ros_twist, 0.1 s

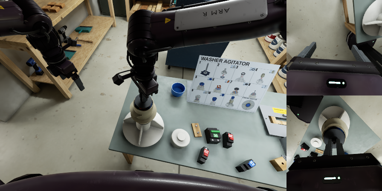R 432 20 1028, 0 0 -100, 83 56 0, 12. L 502 340 1021, 0 0 -100, -50 -87 0, 110. Base. Camera 130 6 1463, 58 3 -81, 5 -100 0

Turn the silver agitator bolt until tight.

right_twist: {linear: {x: 0.000, y: 0.000, z: 0.000}, angular: {x: 0.01, y: 0.01, z: -2.10}}
right_gripper: {position: 0.000}
left_twist: {linear: {x: 0.000, y: 0.000, z: 0.000}, angular: {x: 0.00, y: 0.00, z: 0.00}}
left_gripper: {position: 0.110}
cmd_vel: {linear: {x: 0.000, y: 0.000}, angular: {z: 0.00}}
